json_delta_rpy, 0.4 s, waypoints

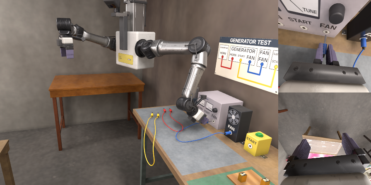R 564 94 379, 0 0 -100, 0 100 0, 94. L 22 713 51, -72 27 -63, 35 94 0, 13. Base. Camera 922 1263 527, -58 -75 -31, -79 61 2

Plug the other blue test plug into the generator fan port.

{"right": {"position": {"x": 0.3, "y": -0.1, "z": 0.5}}, "left": {"position": {"x": -8.9, "y": 3.2, "z": 0.3}, "rotation": {"roll": -0.2, "pitch": -0.7, "yaw": 0.0}, "grip": 0.00}}
